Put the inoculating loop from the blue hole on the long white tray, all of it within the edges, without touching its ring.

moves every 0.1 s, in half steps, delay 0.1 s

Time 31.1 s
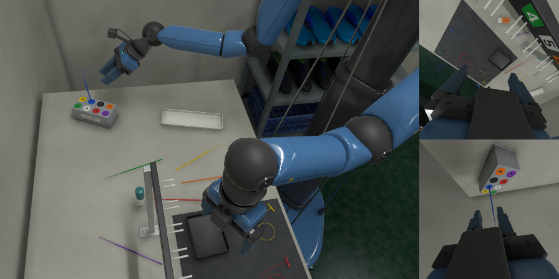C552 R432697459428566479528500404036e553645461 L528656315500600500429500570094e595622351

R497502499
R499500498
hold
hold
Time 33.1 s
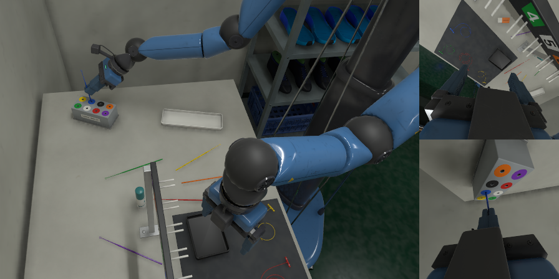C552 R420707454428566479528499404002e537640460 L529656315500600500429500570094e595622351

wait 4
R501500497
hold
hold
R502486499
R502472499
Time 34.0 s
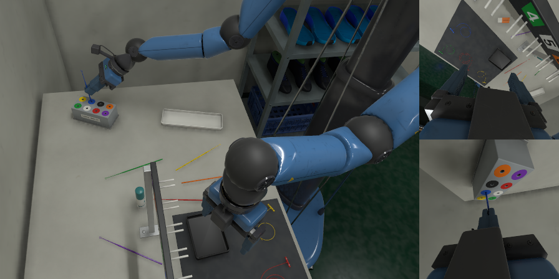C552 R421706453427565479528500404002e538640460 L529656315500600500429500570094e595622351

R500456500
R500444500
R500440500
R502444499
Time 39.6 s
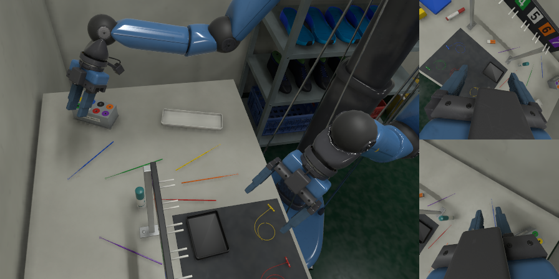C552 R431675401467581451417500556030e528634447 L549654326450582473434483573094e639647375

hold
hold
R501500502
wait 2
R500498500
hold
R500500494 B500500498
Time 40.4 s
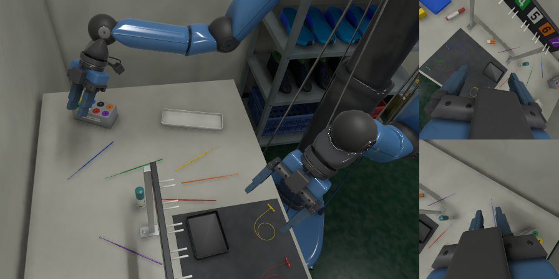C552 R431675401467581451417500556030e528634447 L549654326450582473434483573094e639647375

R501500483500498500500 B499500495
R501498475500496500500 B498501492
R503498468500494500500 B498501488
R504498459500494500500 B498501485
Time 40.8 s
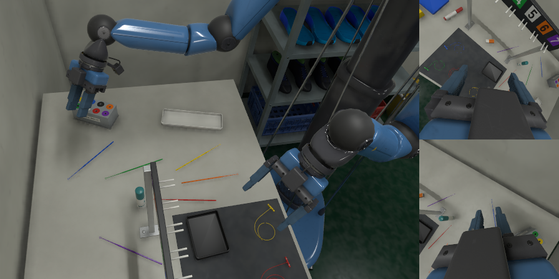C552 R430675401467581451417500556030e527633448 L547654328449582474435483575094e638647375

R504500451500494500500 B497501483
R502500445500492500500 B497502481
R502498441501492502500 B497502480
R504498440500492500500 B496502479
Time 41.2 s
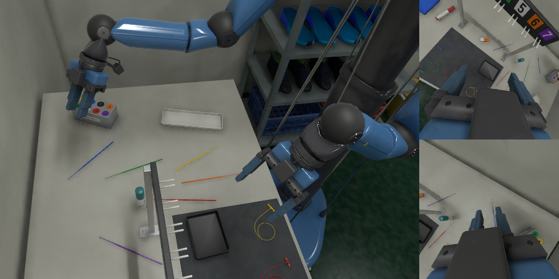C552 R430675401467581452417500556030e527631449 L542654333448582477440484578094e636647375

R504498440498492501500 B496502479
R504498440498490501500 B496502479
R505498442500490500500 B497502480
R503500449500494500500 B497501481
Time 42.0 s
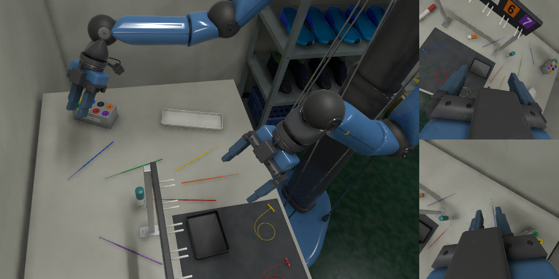C552 R430675401467581452417500556030e527625452 L535654344445582483449484584094e632647375

R503498489500498500500
R501500496
hold
hold
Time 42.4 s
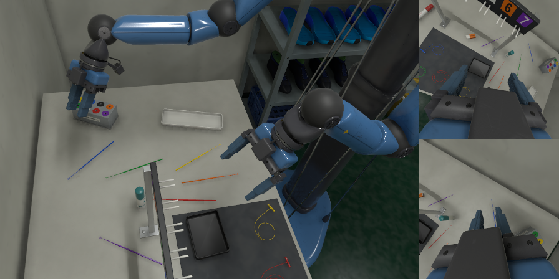C552 R431675400467581451417500556030e527624452 L534654344445582483449483585094e632647375

hold
hold
R502500499 L500502500
R502508499e500510500 L500510500e500510500
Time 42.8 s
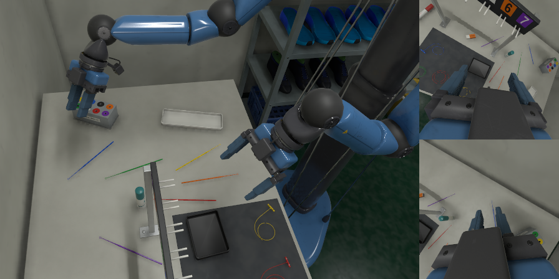C552 R431675401467581451417500556030e527624452 L534655344445582483449483585094e632647375

R500522500e500522500 L502520499e500522500
R500534500e500534500 L500530500e500534500
R498540501e500538500 L500540500e500540500
R500550500e500540500 L500550500e504542501
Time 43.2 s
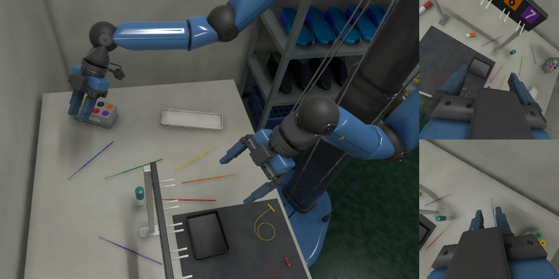C552 R431684401467581451417500556030e527631452 L534663344445582483449483585094e632654375

R500548500e500540500 L500548500e504540501
R500540500e500540500 L500542500e503540501
R500536500e500540500 L503540501e500540500
R501540502e500540500 L503540501e500540500
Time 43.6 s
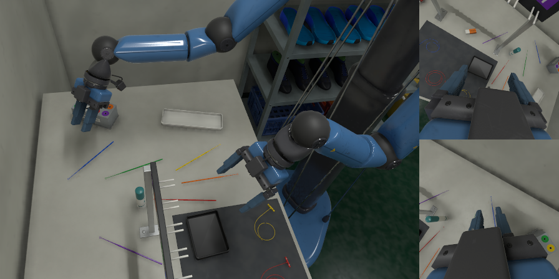C552 R430693400467581451417500556030e526640451 L534672344445582483449483585094e633663375

R501540502e500540500 L500540500e500540500
R500538500e500540500 L500538500e498540501
R502538499e500540500 L500538500e498540501
R502538499e500540500 L500538500e500540500
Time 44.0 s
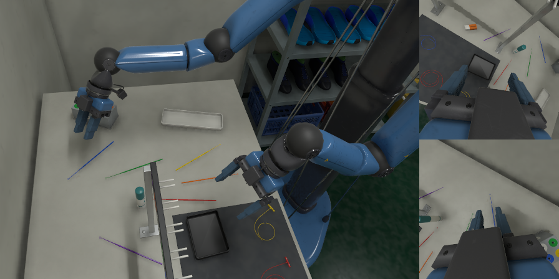C552 R431702401467581451417500556030e526649452 L534680344445582483449483585094e633672375

R500538500e500540500 L500538500e500540500
R500538500e500540500 L500538500e500540500
R500538500e500540500 L500538500e500540500
R500540500e500540500 L500540500e500540500
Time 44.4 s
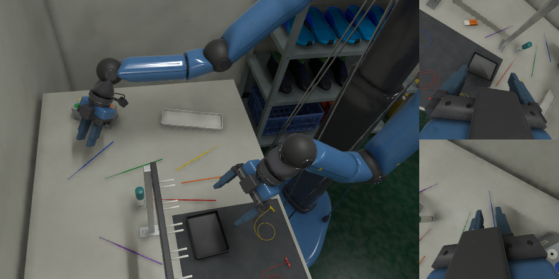C552 R431712401467581451417500556030e526658451 L534690344445582483449483585094e633681375

R500540500e500540500 L502540499e500540500
R500538500e500540500 L502538499e500540500
R500532500e500540500 L501532502e496540499
R500522500e500536500 L501522502e493534498
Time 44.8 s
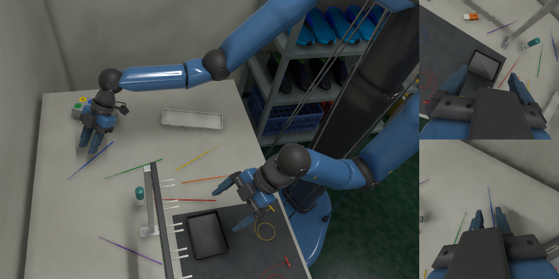C552 R430719400467581451417500556030e526667451 L534698344445582483449483585094e633690375

Re500520500 L500510500e496518499
hold
R503500501
hold
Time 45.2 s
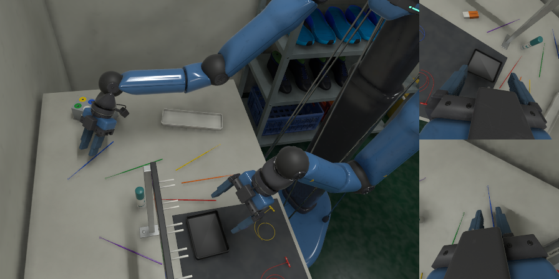C552 R431720401467581451417500556030e526669452 L534699344445582483449483585094e632692375

hold
R500508500500500500490
R499518503
R499532504500502500500
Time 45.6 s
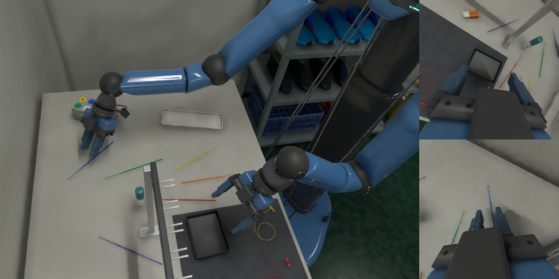C552 R431722401467581451417500556030e526669452 L534699344445582483449483585094e632692375

R499542504
R501540502
R501532502499502503500
R501520502
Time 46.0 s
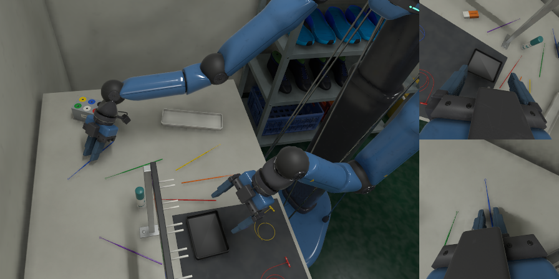C552 R430731401466581452418500557020e526669452 L534699344445582483449483585094e632692375

R501510502
R500502500
hold
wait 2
R500502500502500499480
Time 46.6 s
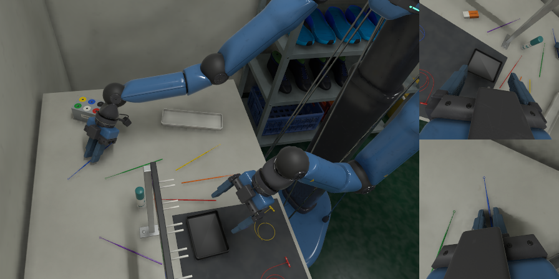C552 R430732402466581452418500557020e526669452 L534699344445582483449483585094e632692375

hold
hold
hold
hold
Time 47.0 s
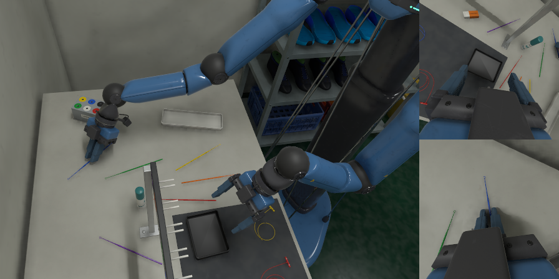C552 R431732401466581452418500557003e526669451 L535699344445582483449483584094e632692375

hold
hold
R500502500
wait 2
R500490500
R500474500
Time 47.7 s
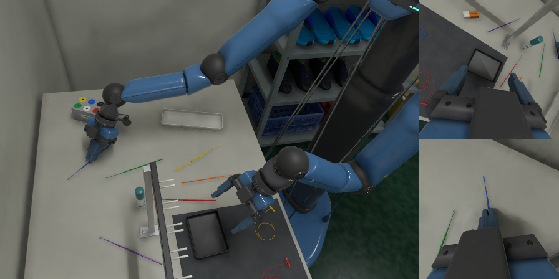C552 R431731402466581452418500557002e526669452 L534699344445582483449483585094e632692375

R500458500
R500448500
R502448499
R502454499
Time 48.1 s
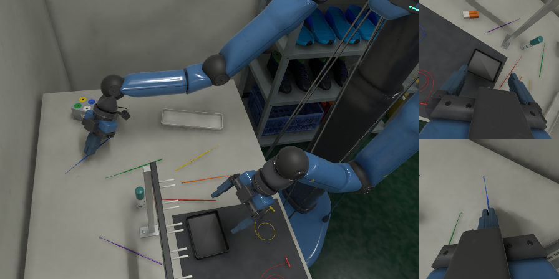C552 R431720402466581452418499557002e527670452 L534699344445582483449483585094e632692375

R505466503499500498500
R513478508499504498500
R529490520501512497500
R548492533503520497500
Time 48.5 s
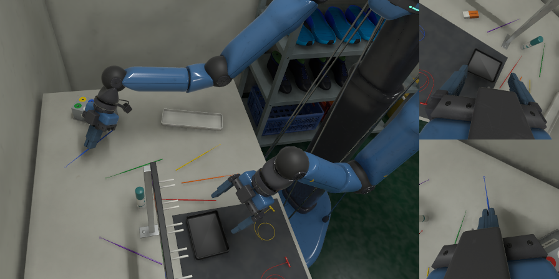C552 R434716404465582454421500561002e531673453 L534699344445582483449483585094e632692375

R565486547503532495500
R577480558505540494500
R584476562505542494500
R589476563503540497500
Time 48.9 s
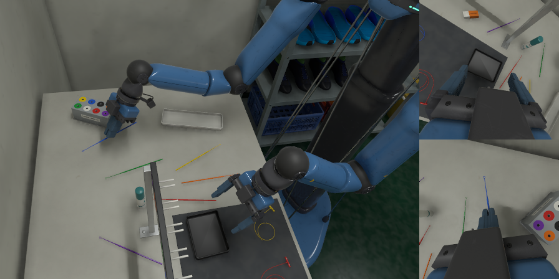C552 R450711416457584467441501581002e549685458 L534699344445582483449483585094e632692375

R592478561503536497500
R598482560502532499500
R599486557500530500500
R601490556501528502500
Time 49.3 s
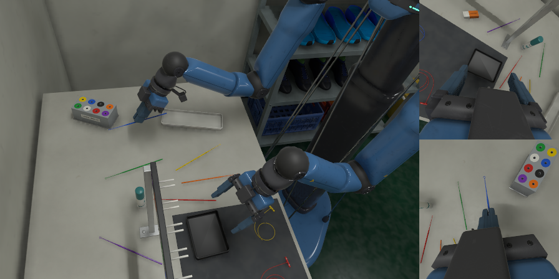C552 R472707429450584480463500593002e570691464 L534699344445582483449483585094e632692375

R601494556501526502500
R603498554501524502500
R603504554501524502500
R602510552499526504500
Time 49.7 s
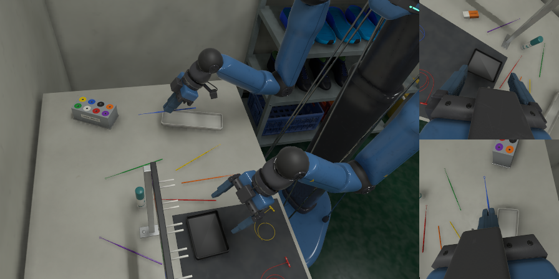C552 R495706442446583490482500598002e594692472 L534699344445582483449483585094e632692375

R595516550499526504500
R585522545499524504500
R563528533499518504500
R538530522499512504500
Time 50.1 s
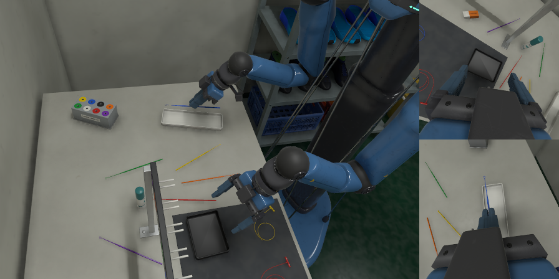C552 R513711451442581499499500600002e617686483 L535699344445582483449483585094e632692375

R518524511
R505514503
R500506500
R500502500
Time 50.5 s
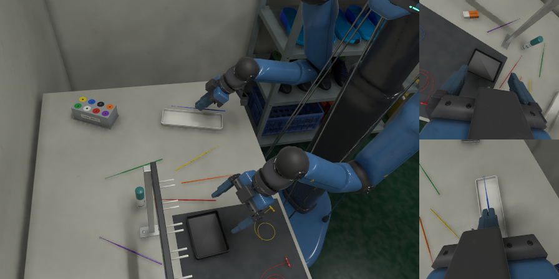C552 R515714452441581501502500600002e620684485 L534699344445582483449483585094e632692375

hold
hold
R496510499
R490524501
R485542500
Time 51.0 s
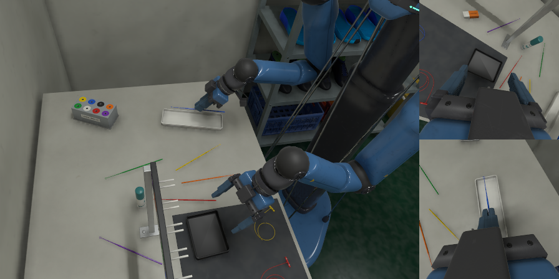C552 R514717453441581501502500600002e620684485 L535699344445582483449483585094e632692375

R484554501
R485552500499502498500
R490542501
R496526499500500500500
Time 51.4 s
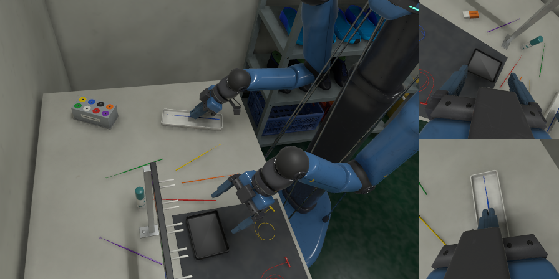C552 R511728453442581501503500600002e619685483 L534699344445582483449483585094e632692375

R500512500
R500504500
hold
R500500500
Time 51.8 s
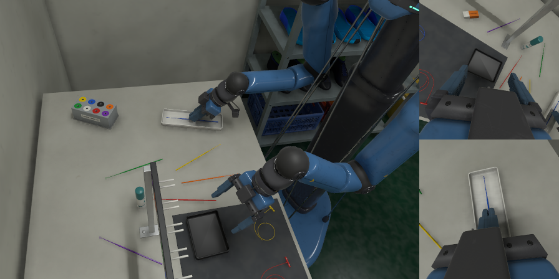C552 R511730453442581501502500600002e619685483 L534699344445582483449483585094e632692375

hold
hold
R500502500
R500504500500500500514
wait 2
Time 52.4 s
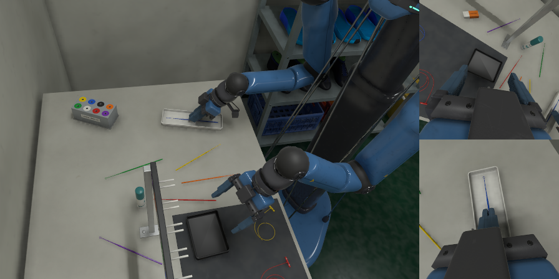C552 R511731453442581501502500600002e619685483 L534699344445582483449483585094e632692375

hold
hold
hold
hold
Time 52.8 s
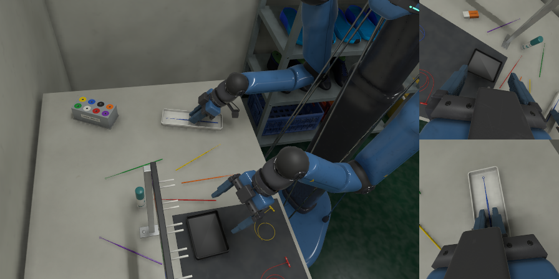C552 R511731453442581501502500600016e619685483 L534699344445582483449483585094e632692375

R500492500
R500484500500500500516
R502468499
R504450499500500500538
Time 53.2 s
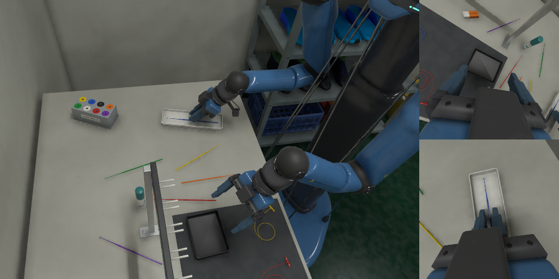C552 R511727453442581501502500600016e619685483 L534699344445582483449483585094e632692375

R504438501
R506432500500500500540
R506438500500500500539
R506452500500500500531
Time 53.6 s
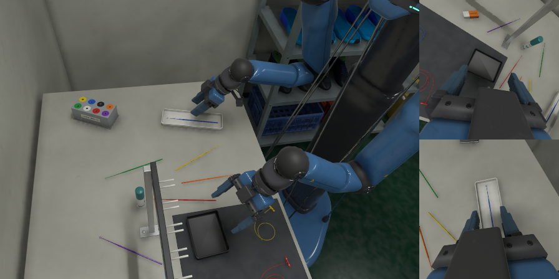C552 R512713453441581501502500600063e617686483 L534699344445582483449483585094e632692375

R504470499
R500482500
hold
R500498500
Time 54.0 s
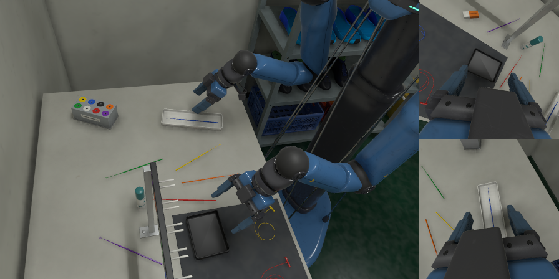C552 R513708453442581501502500600080e616686482 L534699344445582483449483585094e632692375

hold
hold
hold
hold
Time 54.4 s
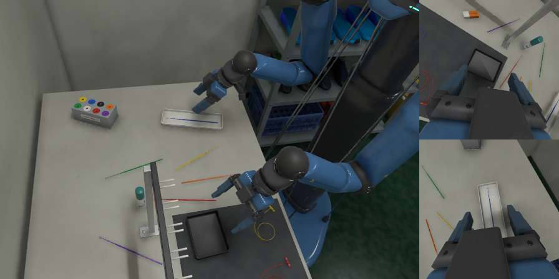C552 R513708453442581501502500600080e616686482 L534699344445582483449483585094e632692375

hold
hold
hold
hold
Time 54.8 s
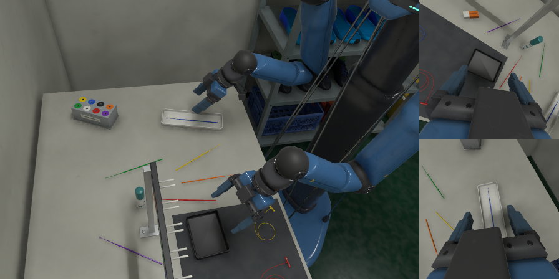C552 R513708453442581501502500600080e616686482 L534699344445582483449483585094e632692375

done
